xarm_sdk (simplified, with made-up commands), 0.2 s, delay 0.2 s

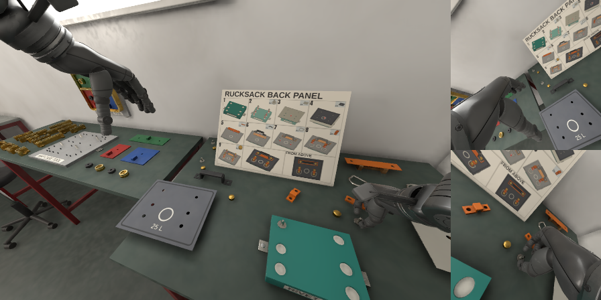R 496 -211 870, 0 0 -100, 100 0 0, 11, tips 15 29 125, 15 66 125, 6 44 74, -9 40 66, -21 39 59. L 415 327 1139, 0 0 -100, -100 0 0, 96, tips 15 12 123, 21 -106 124, 4 -106 125, -13 -107 122, -28 -104 102. Base. Head 18 23. Camera 186 29 1251, 77 29 -57, 31 -95 -6
right.set_servo_cartesian([496.3, -211.2, 869.8, -180.0, 0.1, 90.2])
right.set_gripper_position(97)
right.move_thumb(15.3, 28.8, 124.7)
right.move_index(15.5, 65.5, 125.3)
right.move_middle(6.5, 43.9, 74.4)
right.move_ring(-9.4, 39.8, 65.8)
right.move_little(-21.5, 39.3, 59.3)
left.set_servo_cartesian([415.0, 327.3, 1138.7, 179.9, -0.1, -89.9])
left.set_gripper_position(850)
left.move_thumb(15.0, 12.0, 123.1)
left.move_index(21.1, -105.6, 124.2)
left.move_middle(4.0, -106.2, 125.3)
left.move_ring(-12.6, -106.9, 121.5)
left.move_little(-28.1, -104.4, 102.2)
base.move(0.0, 0.0, 0.0)
head.move(18.3, 23.3)

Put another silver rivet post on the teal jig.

right.set_servo_cartesian([496.3, -211.3, 869.7, -180.0, 0.1, 90.2])
right.set_gripper_position(22)
right.move_thumb(15.3, 34.8, 124.8)
right.move_index(15.5, 61.5, 125.3)
right.move_middle(6.4, 43.8, 73.7)
right.move_ring(-9.5, 39.7, 65.8)
right.move_little(-21.3, 39.3, 59.4)
left.set_servo_cartesian([414.9, 327.3, 1138.7, 179.9, -0.2, -89.9])
base.move(-0.1, 0.0, 0.0)
